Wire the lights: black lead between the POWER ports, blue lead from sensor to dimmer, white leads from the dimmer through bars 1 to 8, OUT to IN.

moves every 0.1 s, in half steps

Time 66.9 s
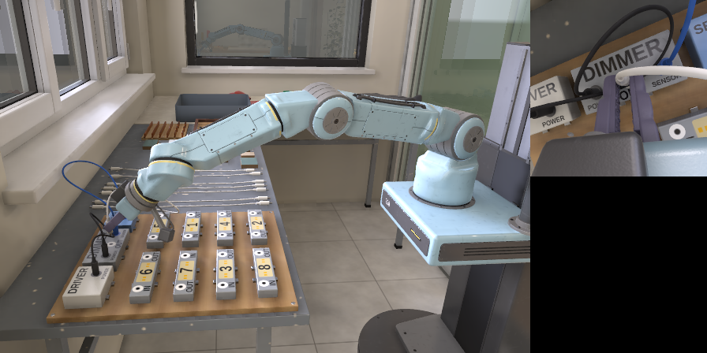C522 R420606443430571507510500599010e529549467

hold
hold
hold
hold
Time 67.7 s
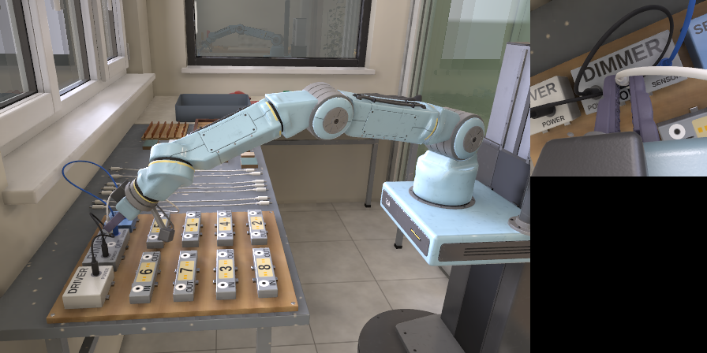C522 R420606443430571507510500599010e529549467

R496506498
R494512498501500503500
R496520498
R503520499
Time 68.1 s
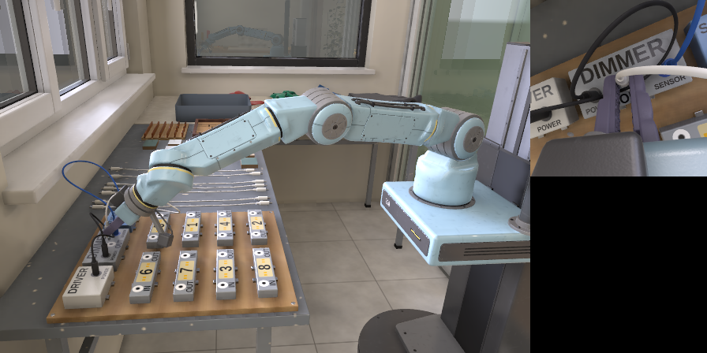C522 R420609442429570508510500599010e529551467

R504514500
R504510500
R502514501
R502520501
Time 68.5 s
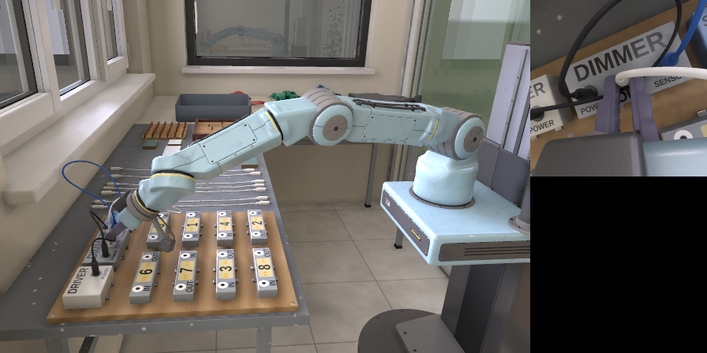C522 R420612443429570508510499599010e529552466

R501524498
R501528498
R501534498
R501534498
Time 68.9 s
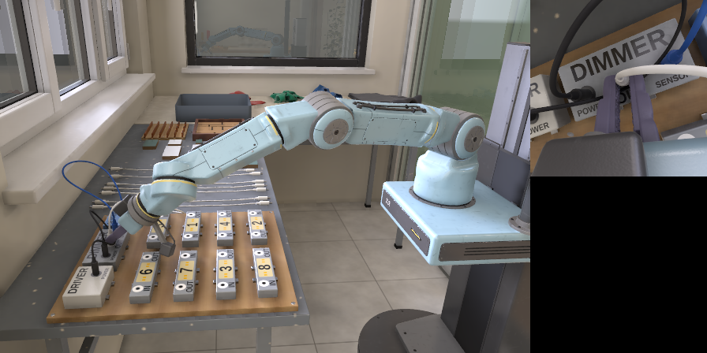C522 R420613443428569508510499599010e529553465

hold
hold
R503520499
R503506499
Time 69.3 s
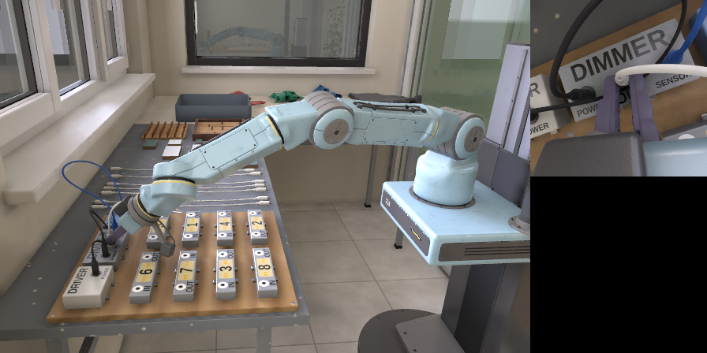C522 R420613443428569508510499599010e530553465

R503502499
hold
hold
R500500500500500500500
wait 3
R501500498500500500511
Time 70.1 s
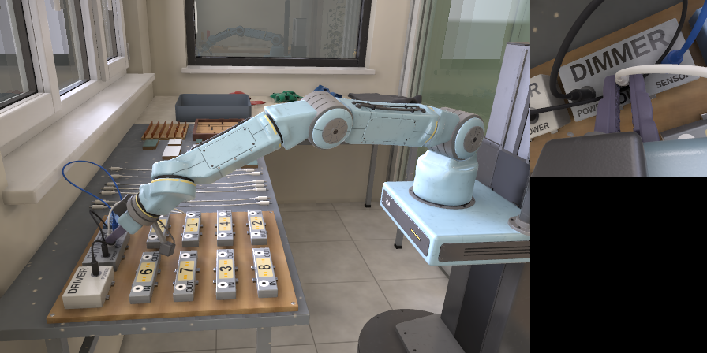C522 R420613443428569508510499599010e529553466

hold
R502502496499500497500
hold
hold
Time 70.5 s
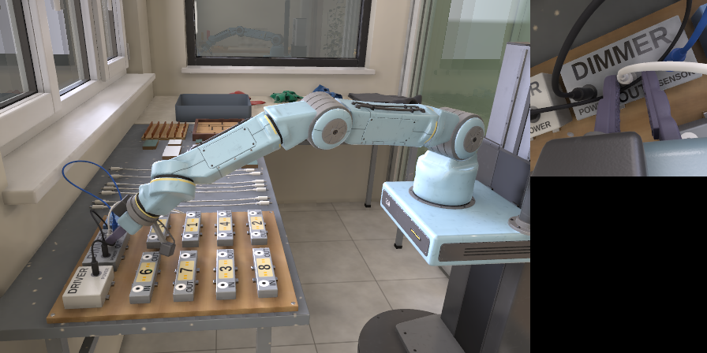C522 R420614442429570508510500599021e529553466

R501498498
R503490497
R509474495
R513452495500498500500
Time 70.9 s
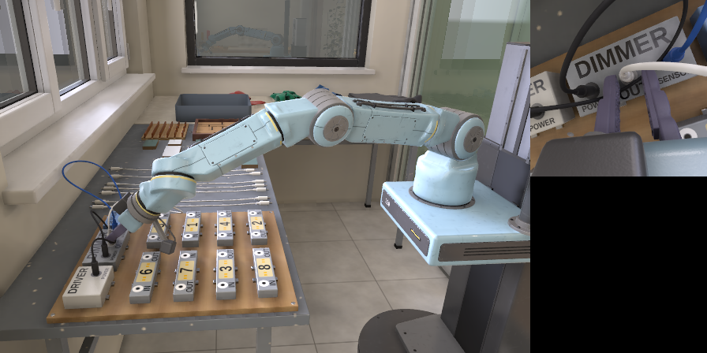C522 R421611441429570508510500599021e530551465

R516428498
R516418503500492496505
R513428510498480488500
R508454523500470480500
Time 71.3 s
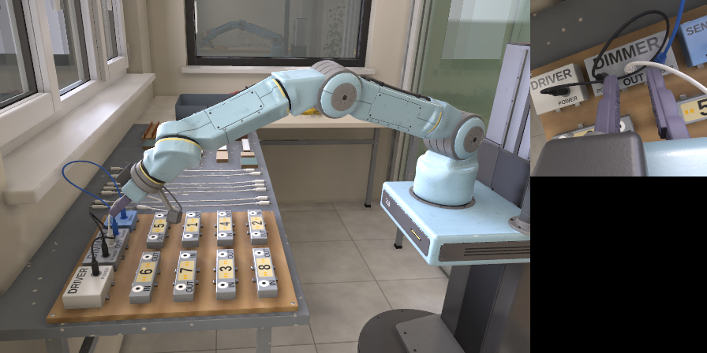C522 R425595442432573502502500600026e532536470

R504480528501462477500
R503496529503456473500
R504502532505454474500
R504504532506456474500e468550556
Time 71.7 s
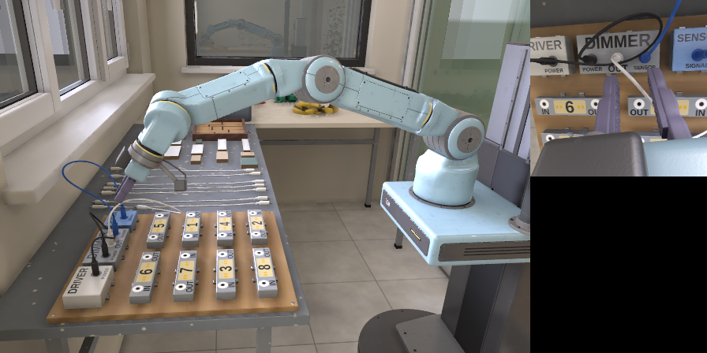C522 R426593448449585485472500596026e526536486

R509502534508456475500e470560535
R524504545514452473500e481546525
R542504550518446473500e488526519
R551504554521444472500e495514517
